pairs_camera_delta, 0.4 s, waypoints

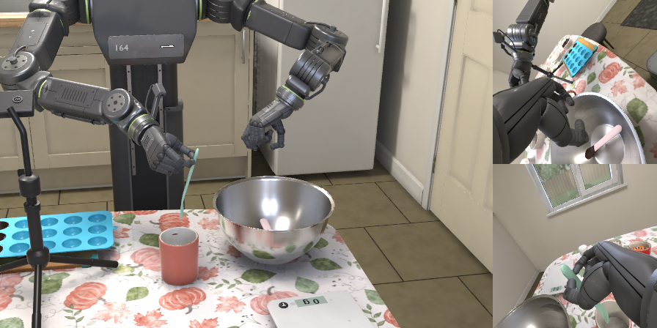R -98 -1 1326, 87 47 13, -7 38 -92, 4, tips 15 27 91, 16 49 92, 5 38 54, -9 36 48, -18 35 44. L 39 -28 1505, 0 97 26, 98 -5 20, 16, tips 14 -19 91, 14 -59 92, 5 -37 62, -8 -34 56, -17 -33 50. Camera 772, 1 -92 -39

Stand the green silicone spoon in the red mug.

R: position x=-1 y=+4 z=-17 rotation rx=-0.2 ry=+2.2 rz=-2.5 grip=-4 thumb thumb_x=+1 thumb_y=+5 thumb_z=-2 index index_x=+1 index_y=-5 index_z=-2 middle middle_x=+0 middle_y=+0 middle_z=+0 ring ring_x=+1 ring_y=-1 ring_z=+1 little little_x=+1 little_y=-1 little_z=+1 | L: position x=+0 y=+0 z=+0 rotation rx=+0.2 ry=-0.1 rz=+0.1 thumb thumb_x=+0 thumb_y=+0 thumb_z=+0 index index_x=+0 index_y=+0 index_z=+0 middle middle_x=+0 middle_y=+0 middle_z=+0 ring ring_x=+0 ring_y=+0 ring_z=+0 little little_x=-1 little_y=+0 little_z=+0
